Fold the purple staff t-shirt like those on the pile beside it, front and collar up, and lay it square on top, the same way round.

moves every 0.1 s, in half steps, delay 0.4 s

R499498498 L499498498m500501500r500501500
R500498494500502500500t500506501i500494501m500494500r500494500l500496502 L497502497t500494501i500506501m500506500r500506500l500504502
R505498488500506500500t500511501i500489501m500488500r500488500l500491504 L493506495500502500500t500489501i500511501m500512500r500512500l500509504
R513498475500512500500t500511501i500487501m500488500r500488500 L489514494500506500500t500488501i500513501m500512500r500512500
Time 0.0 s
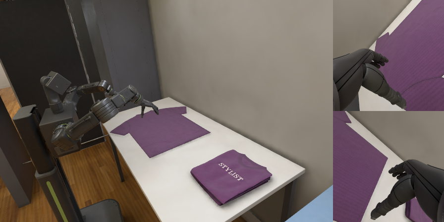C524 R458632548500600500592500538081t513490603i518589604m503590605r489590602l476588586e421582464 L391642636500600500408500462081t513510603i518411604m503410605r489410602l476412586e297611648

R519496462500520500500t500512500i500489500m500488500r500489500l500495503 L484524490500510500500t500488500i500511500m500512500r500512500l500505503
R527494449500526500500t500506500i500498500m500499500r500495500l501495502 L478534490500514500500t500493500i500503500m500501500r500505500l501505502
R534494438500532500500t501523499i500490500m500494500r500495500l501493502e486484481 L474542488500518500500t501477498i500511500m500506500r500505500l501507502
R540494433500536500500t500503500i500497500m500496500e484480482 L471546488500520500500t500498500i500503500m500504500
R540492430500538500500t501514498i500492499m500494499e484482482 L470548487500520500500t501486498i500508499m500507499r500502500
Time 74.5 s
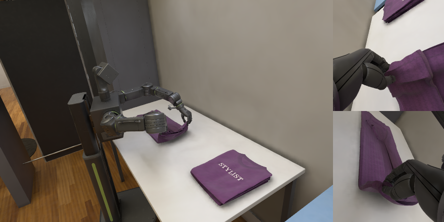C524 R470672560501600507511493599000t513537603i518550605m504549604r489545602l477546592e475603464 L516672586497600503419496559002t514465603i518450606m503451605r489456602l477455592e445622652

R469434549497494500500e497446554 L471434549499510498500
R467438550498494501500e495452555 L471438549500510500500
R470442550498494501500 L470442548500510500500
R469446549497494500500 L470446548500510500500
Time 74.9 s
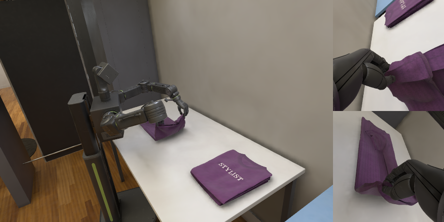C524 R465660568501600505508495600000t514537603i518550605m504549604r489545602l477546592e476593473 L511660594498600502423498564002t514465603i518450606m503451605r489456602l477455592e439617659

R470450548497494500500 L472450546499510498500
R470458545497494500500 L472456544499508498500
R473466542498494501500 L473464539497508500500
R476474537498494501500 L478472535500506500500
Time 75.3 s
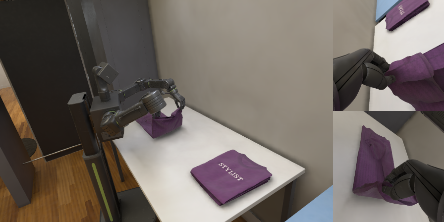C524 R460650576501600503504497600000t514537603i518550605m504549604r489545602l477546592e475584482 L507650602499600502426498568002t514465603i518450606m503451605r489456602l477455592e433614664

R481480530498496501500 L481480530500506500500
R484488522 L486486520
R491492514 L489492515500504500500
R492496507500498500500
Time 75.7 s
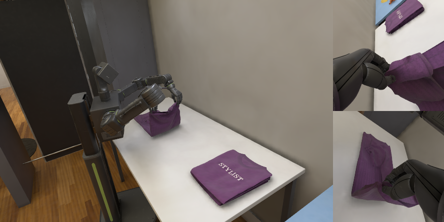C524 R456642584501600501501499600000t514537603i518550605m504549604r489545602l477546592e475580490 L502642610500600501430500571002t514465603i518450606m503451605r489456602l477455592e427613668

Re497496505
Le502496499
hold
hold
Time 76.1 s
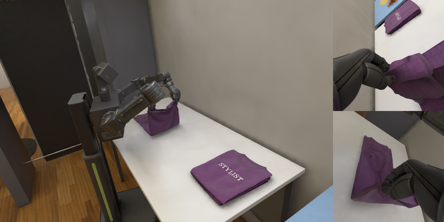C524 R453640588500600500499500600000t514537603i518550605m504549604r489545602l477546592e475579495 L500640614500600500432500573002t514465603i518450606m503451605r489456602l477455592e424613670

hold
hold
hold
hold
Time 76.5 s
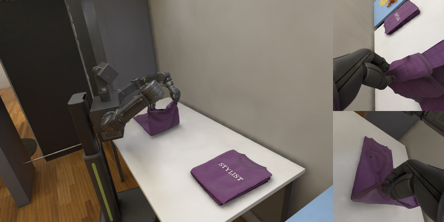C524 R453640589500600500498500600000t514537603i518550605m504549604r489545602l477546592e474578496 L500640615500600500432500574002t514465603i518450606m503451605r489456602l477455592e423612670

B499502500
B497510500
B494522500
B491536500
B488546500
B486555500
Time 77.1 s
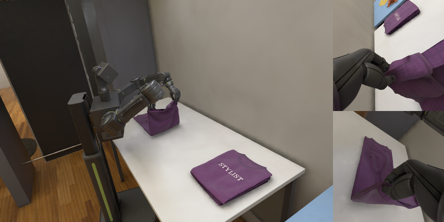C524 R453640589500600500499500600000t514537603i518550605m504549604r489545602l477546592e474578496 L499640615500600500432500574002t514465603i518450606m503451605r489456602l477455592e423612671

B485560500
B484563500
B484562500
B485558500
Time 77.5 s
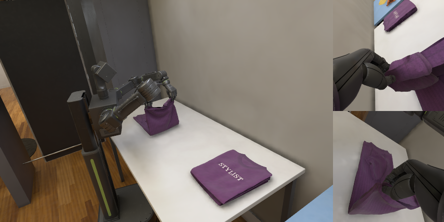C524 R445640603500600500499500600000t514537603i518550605m504549604r489545602l477546592e467578508 L492640629500600500432500574002t514465603i518450606m503451605r489456602l477455592e417612682

B487552500
B489544500
B491534500
B494521500
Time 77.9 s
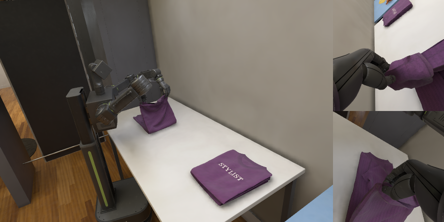C524 R433640627500600500499500600000t514537603i518550605m504549604r489545602l477546592e455578530 L479640653500600500432500574002t514465603i518450606m503451605r489456602l477455592e405612705

hold
hold
hold
hold
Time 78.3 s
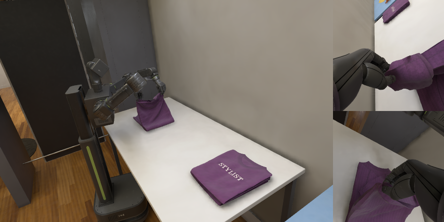C524 R424640642500600500499500600000t514537603i518550605m504549604r489545602l477546592e446578547 L471640668500600500432500574002t514465603i518450606m503451605r489456602l477455592e396612722

hold
hold
hold
hold
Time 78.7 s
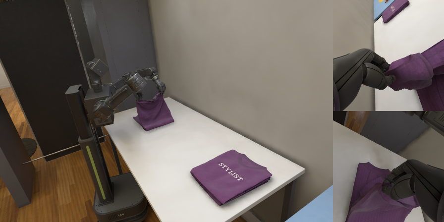C524 R425640642500600500499500600000t514537603i518550605m504549604r489545602l477546592e445578549 L471640668500600501432500574002t514465603i518450606m503451605r489456602l477455592e395612724

hold
hold
hold
hold
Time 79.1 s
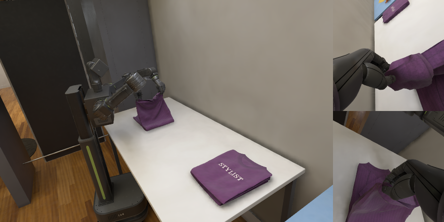C524 R424640643500600500498500600000t514537603i518550605m504549604r489545602l477546592e445578549 L470640669500600500432500574002t514465603i518450606m503451605r489456602l477455592e394612724

hold
hold
R497498500 L497498500
R494498502 L497498503500502500500
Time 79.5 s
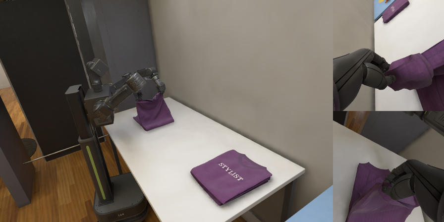C524 R424640643500600500499500600000t514537603i518550605m504549604r489545602l477546592e445578549 L471640669500600500432500574002t514465603i518450606m503451605r489456602l477455592e394612724

R491500508500498500500 L494498508
R488500511 L491500514500504500500
R485502516500496500500 L489502521500506500500
R482504521500496500500 L487504525500508500500
R477508525500494500500 L488508529500510500500
R475512530502494499500 L487510533500510500500
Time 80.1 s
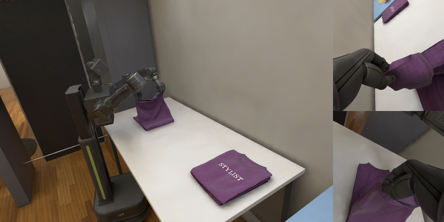C524 R423640643500600500498500600000t514537603i518550605m504549604r489545602l477546592e445577550 L470640669500600500433500574002t514465603i518450606m503451605r489456602l477455592e394612724

R474516531502492499500 L484516536500512500500
R474520534502492499500 L482520537500512500500
R471526534500492500500 L481524538500512500500
R471530534500492500500e498506552 L483530539501512502500
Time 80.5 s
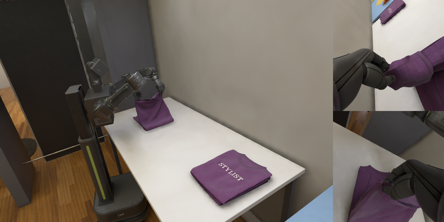C524 R421641647500600499496501600000t514537603i518550605m504549604r489545602l477546592e445577555 L469641674500600500436500577002t514465603i518450606m503451605r489456602l477455592e392614726

R471534534501494502500 L483534539501512502500
R472538535503494500500 L483538539501512502500
R474544534502494499500 L481542538502512499500
R475548535502492499500 L479548537502512499500
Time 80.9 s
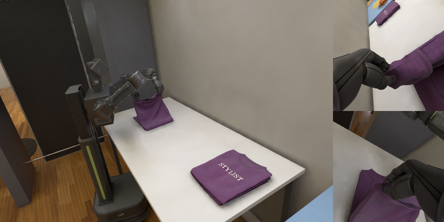C524 R417644653500600500491500600000t514537603i518550605m504549604r489545602l477546592e445578562 L466644680500600500442500581002t515465603i518450606m503451605r489456602l477455592e388616728

R476552537500492500500 L478552535500512500500
R476558537500492500500e509548556 L476556537500512500500
R479560537500492500500e519572552 L478560535500512500500
R478564535e525592547 L478564535500510500500
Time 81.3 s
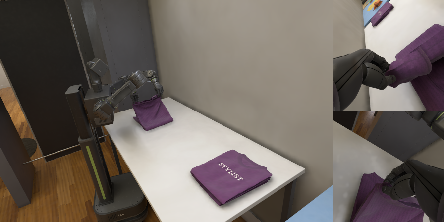C524 R412651659500600500488500599000t514537603i518550605m504549604r489545602l477546592e445579571 L463651687500600500447500585002t515465603i518450606m503451605r489456602l477455592e384619729

R479566534503494500500e529608539 L479566534501510502500
R478568533503494500500e522616540 L479568534501510502500
R480568531502494499500e516614534 L480566531501510502500
R480566528500494500500e508604530 L483566529500510500500
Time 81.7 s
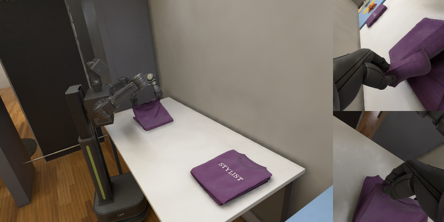C524 R409660665500600499483501599000t514537603i518550605m504549604r489545602l477546592e446586581 L460660693500600500453500588002t515465603i518450606m503451605r489456602l477455592e380623731

R483562526500494500500e501598528 L483562526500510500500e493512501
R484560524e497592524 L484558524502508499500
R486554520502496499500e495590518 L484552522502508499500e497506500
R486548518502496499500e492584515 L487548519e499516498
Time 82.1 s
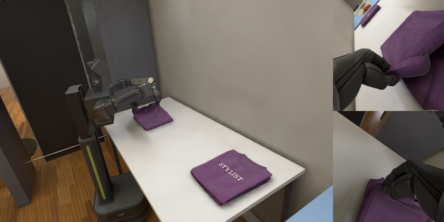C524 R406672671500600500480500598000t514537603i518550605m504549604r489545602l477546592e449604587 L457672699500600500458500591002t515465603i518450606m503451605r489456602l477455592e377626732

R489540515e491570511 L489540515500506500500
R489534512e491556508 L491534511
R494524508500498500500e493544504 L494524508
R495516504e494538500 L495516504
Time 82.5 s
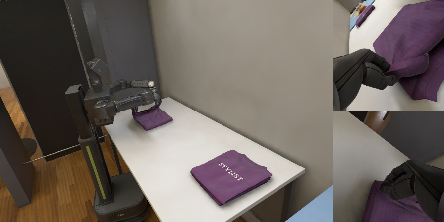C524 R403682676500600500477500597000t514537603i518550605m504549604r489545602l477546592e449623592 L454682704500600500463500593002t515465603i518450606m503451605r489456602l477455592e375628732

hold
hold
hold
hold
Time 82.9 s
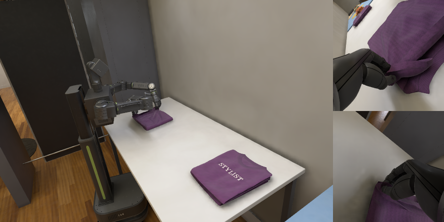C524 R402687678500600500476500597000t514537603i518550605m504549604r489545602l477546592e448629593 L453687706500600500465500593002t515465603i518450606m503451605r489456602l477455592e375630732

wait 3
R497500503 L497498497
R497500505500498500500e494516505
R495500510e491522508 L496500498
R495500512500496500500e490528506 L496500498500502500500
R498500515502496499500e490526506 L495500497
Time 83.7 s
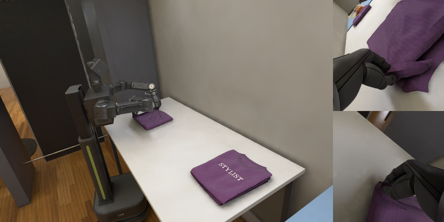C524 R402688678500600500475500597000t514537603i518550605m504549604r489545602l477546592e447632593 L453688706500600500465500593002t515465603i518450606m503451605r489456602l477455592e375630732

R496500517e486526512 L496500495
R496500514502496499500e490524506 L496500495
R496500511t501514493m500497499e490524506 L497500497t500484493
R497500505500498500500t500508496i499493498m500499500r500502500l500503500e491524502 L497500497t499490496i499509497m500503498r500498500l500497500
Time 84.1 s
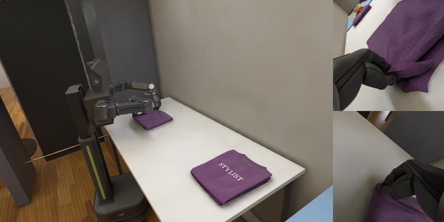C524 R402688680500600500474500597000t514537603i518550605m504549604r489545602l477546592e446635593 L453688706500600500465500594002t515465603i518450606m503451605r489456602l477455592e375630732

R498502501t499498500i500498499m499501501r500505500l500505500e493524498 L497502497t498500499i499504498m500500499r500495500l500495500
R497502500t499487502i500505500m499507501r500509500l500507500 L499502498t498511501i500496500m500494500r500492500l500489500
R497504500t499490502i500502500m500503501r500505500 L497504500t498507501i500499500m500498500l500494500
R497504503t499486502i500508501m500507501r500508500l500508500 Lt498512501i500493500m500493500r500491500l500492500
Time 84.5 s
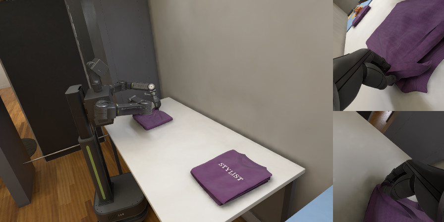C524 R401688682500600500472500596000t514537603i518550605m504548604r489545602l477546592e445639595 L453688705500600500465500594002t515465603i518450606m503451605r489456602l477455592e375631732

R497504503t500495500i500503500m500502500r500503500l500504500 L497502503t499505501i500497500m500498500r500496500l500497500
R494502505t500493500i500506500m500506500r500507500l500507500 L494500505502498499500t500507500i500493500m500494500r500493500l500493500
R492502509t500499500i500501500m500501500r500501500l500501500 L491500511t500501500i500498500m500498500r500497500l500497500
R487502519500504500500t500495500i500505500m500506500r500505500l500506500 L485500516500496500500t500505500i500495500m500494500r500494500l500494500
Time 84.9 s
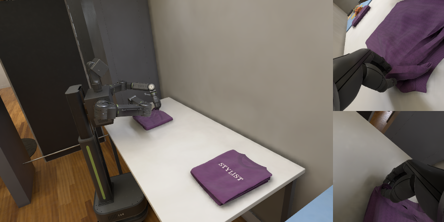C524 R401689683500600500472500596012t513528604i518552605m503553605r489552602l477553592e444642595 L452689706500600500465500594012t513472604i518448605m503447605r489449602l477446592e375631732

R485502529500506500500t500498500i500502500m500502500r500502500l500502500 L480502523500494500500t500502500i500499500m500498500r500498500l500498500
R482498537500508500500t500495500i500505500m500505500r500506500l500506500 L477500531500492500500t500505500i500495500m500495500r500495500l500495500
R480494541500510500500i500504500r500504500 L474498537500490500500
R479486540502512499500m500503500 L471494539500490500500
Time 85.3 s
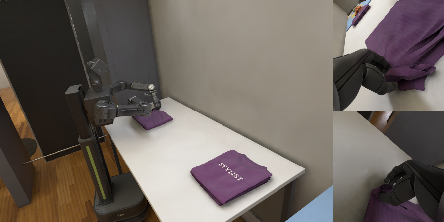C524 R401689684500600500472500596024t512521605i518558605m503558605r489558602l477560592e443642596 L452689707500600500465500594025t512479604i518442605m503442605r489442602l476440592e374631732

R482480534502514499500 L469490541500490500500
R489476523503516500500 L474484534500492500500
R495472512503518500500 L481480524500492500500
R500470503503518500500 L489474512
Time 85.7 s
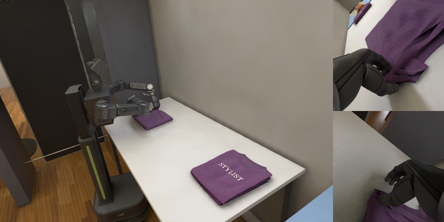C524 R398690690500600499476501597033t512517605i518562605m503562605r489563602l476565592e439642601 L449690711500600500461500592033t512483605i518438605m503437605r489437602l476435592e370630733

R502466499500518500500t500497500i500502500m500502500r500502500l500502500 L494472502501496502500t500503500i500498500m500498500r500498500l500498500
R502464496500518500500e498490507 L496466498
R502464496500518500500e498490507 L496464495501498502500
R502460496500518500500t500497500i500503500m500503500r500503500l501503500e498488507 L498458494500498500500t501503500i500497500m500497500r500497500l501497500
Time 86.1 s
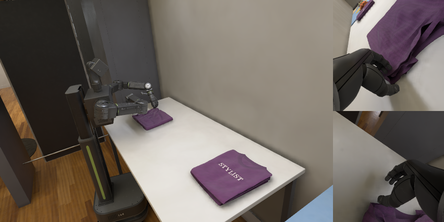C524 R396686695500600500484500599035t512516605i518564605m503564605r489564602l476566592e436641605 L444688718500600500456500590035t512484605i518436605m503436605r489436602l476435592e365629734

R503458495500518500500i500502500l501502500 L501452492
R503456492500518500500t501495500i500505500m500505500r500505500l501503500 L502448490500498500500t500505500i500495500m500495500r500495500l501497500
R505456490500518500500t501498500i500502500m500502500r500502500l500501500e507466502 L502448487500496500500t500502500i500498500m501498500r500498500l500498500
R504458489500516500500t500495500i500506500m500505500r500505500l500505500e507458505 L502450487t500505500i500495500m501495500r500495500l500494500
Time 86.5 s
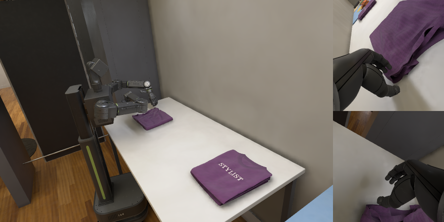C524 R397680695500600500496500600040t512513605i518565605m503566605r489566602l476568592e436638606 L444682718499600500455500589040t512487605i518435605m503434605r489434602l476433592e363627734

R505462490499514498500t500498500i500502500m500502500r500502500l500503500e508456501 L502454487t500502500i500498500m500498500r500498500l500497500
R502470490t500494500i500505500m500505500r500505500l500505499e505458503 L502462490t500506500i500495500m500495500r500494500l500496499
R502478493500506500500r500504500e504466502 L502472493i500496500m500496500r500496500
R500486494 L500484494l500497499
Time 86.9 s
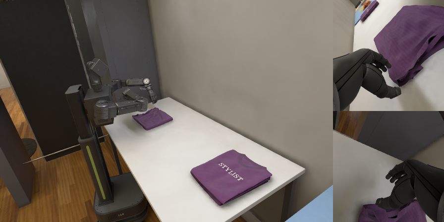C524 R397674694500600500504500600048t513509605i518569605m503570605r489570602l477571592e437635606 L444675717500600500453500588048t513491605i518431605m503430605r489430602l477429592e363625734

hold
hold
Ll500501500
hold
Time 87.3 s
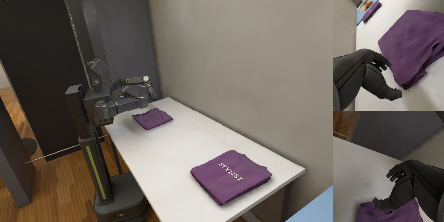C524 R398669693500600500511500599058t513504605i518574605m503574606r489575602l477577591e438628607 L445669716500600500453500588058t513496605i518426605m503426605r489425602l477424591e363624735

Ll499500500
R502498493502502499500i500499500r500497500l500497501 L500498494t500499500r500503500l500502501
R504498486502504499500t500506500i500496500m500498500e506488495 L502498490t500493500i500503500m500502500
R512496474502510499500t500502500i500498500r500498500l500499501e515476484 L508496482t500498500i500502500
R520492456500516500500t500504500i500498500l500499500e524466473 L515494471502502499500t500495500i500503500m500502500
R529488440499524498500t500500499i499500500m500499500 L522492459503502500500t501488499i500507500m500505500
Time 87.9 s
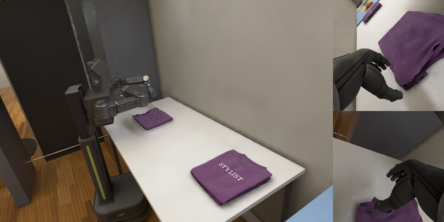C524 R398668693499600500511500599060t513503605i518575605m503575605r489576602l477578591e439627606 L445668715500600500453500588060t513497605i518425605m504424605r489424602l477423591e363624735

R537486424499530498500t500500499i499500500l500502499e536458453 L529492448t500501500i500501500m500501500e523506496
R542484415499536498500t500499500i500501500e537452446 L534492441503502500500e543500494
R547484408500540500500l499503499e535436440 L537492433503504500500
R546486407500542500500i501500500l499503499e531436438 L539494429503506500500
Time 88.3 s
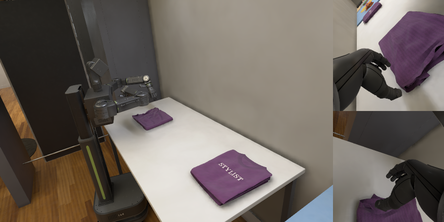C524 R400668690500600501516499599054t513506605i518573605m503573605r489573602l477574592e441624604 L446668714500600500453500588054t513493605i518427605m504426605r489427602l477425592e364624734

R545486409500542500500e523446445 L539494429
R542488415499542498500e516444451 L539494429501504502500
R539490420499544498500e510440457 L537494430503504500500
R534494427497544500500e502438466 L537496430503504500500
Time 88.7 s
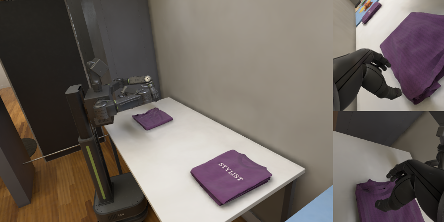C524 R407666677500600501534499594055t513506604i517573605m503573606r489573602l478573592e447617596 L451667705499600502454498589053t513493605i518428605m504427605r489427602l477425592e370624734

R533496434498544501500e496438471 L537496430503504500500
R529498440498542501500e493440477 L537498430503504500500
R528500444498542501500e488440481 L536498431503504500500
R525500446498542501500e485444486 L534500430503504500500
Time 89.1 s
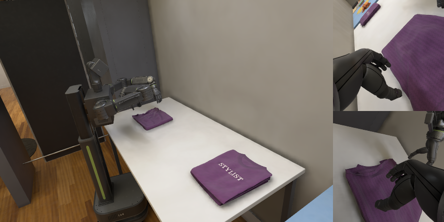C524 R414664663501600501555499584055t513506604i518573605m503573606r489573602l477573592e450607587 L458666694499600503456497590054t512494605i518428605m504427605r489427602l477425592e379624731

R525502449498544501500e482446492 L534500430503504500500
R522502452498544501500e481448493 L536504429503504500500
R521504455498542501500e479452497 L537510424503504500500
R520504456498542501500e476452500 L538518419503504500500
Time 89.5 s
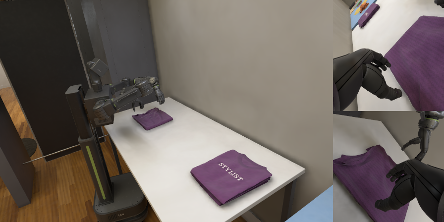C524 R419664653500600501573500568055t513506604i518573605m503573606r489573602l477573592e450597582 L464666683498600505459495591054t512494605i518428605m504427605r489427602l477425592e388624728

R521504457498542501500e480460499 L539524417503504500500
R520506459498542501500e482468500 L538528419504504502500
R518506460498542501500e487478501 L538534422504504502500
R517508461498542501500e493490501 L533538426504504502500
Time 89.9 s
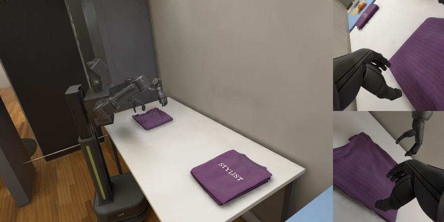C524 R423664646498600500587501548055t513506604i518573605m503573606r489573602l477573592e447589581 L470667672498600506461493592054t513494605i518428605m504427605r489427602l477425592e398624722

R515508463498542501500e497494500 L528540432504504499500
R516508464498542501500e499496498 L523542445504504499500
R515508466501542502500e494492500 L519542454503504500500
R515508466500542500500e494492500 L512542465503504500500
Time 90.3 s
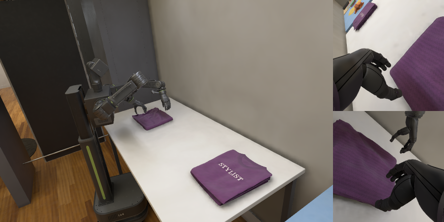C524 R427666638497600500597503524055t513506604i518573605m503573606r489573602l477573592e443582581 L478672657496600509463491593054t513494605i518428605m504427605r489427602l477425592e410626712

R515510466500544503500e494492500 L507540475
R516512467500542503500e499496498 L504540483
R519514467500542503500e497494497 L501542489
R519516467501542504500e499496496 L499544493
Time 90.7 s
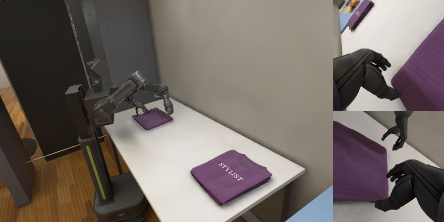C524 R429667633496600500600504503055t513506604i518573605m503573606r489573602l477573592e443582580 L482678649496599511465489593054t513494605i518428605m504427605r489427602l477425592e415628707

R522518467503542503500e499494493 L498542494
R522520467503542503500e500496494 L499536496
R522524470503542503500 L499530496
R522528473501542504500 L497522497
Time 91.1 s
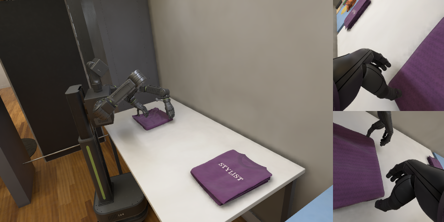C524 R432669628495600502598506479055t513506604i518573605m503573606r489573602l477573592e442580580 L483685646496599511467488593054t513494605i518428605m504427605r489427602l477425592e417632703

R521532476501540504500 L497516497
R518536479503538503500 L499510498
R515538481503536503500 L499504498
R512540487503534503500 Lt500499500
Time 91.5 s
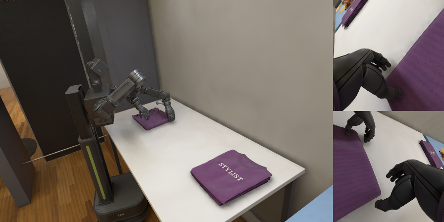C524 R436673623493600505588508454055t513506604i518573605m503573606r489573602l477573592e443580579 L483692645496599511466488593054t513494605i518428605m504427605r489427602l477425592e417635702

R511540491501528502500
R508544493501520502500 Li500499500
R505550496e516546510 Lt501499500
R503552497e521554506
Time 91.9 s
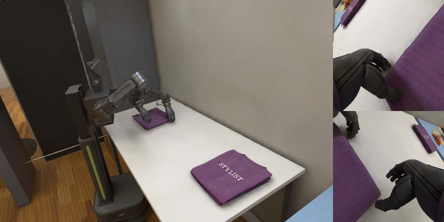C524 R439678620492599507578511438055t513506604i518573605m503573606r489573602l477573592e445584579 L483694645496599511467488593054t512495605i518428605m504427605r489427602l477425592e417636702

R503550497e520556504
R502542496e514546507 Li499498500
R500530497
R499518498 Lt501498500m499500500
